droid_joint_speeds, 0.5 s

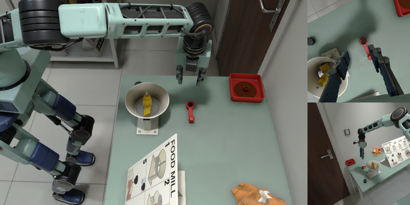R joints 26 58 56 71 -38 69 -62, 641 72 182, 1 16 -99, 100 -5 0, 49. Torso joints 382. Camera 614 -530 888, -9 57 -82, 99 14 -2

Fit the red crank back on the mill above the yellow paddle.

[-0.12, 0.34, -0.08, -0.19, -0.13, -0.09, -0.33, 0.65, -0.001]
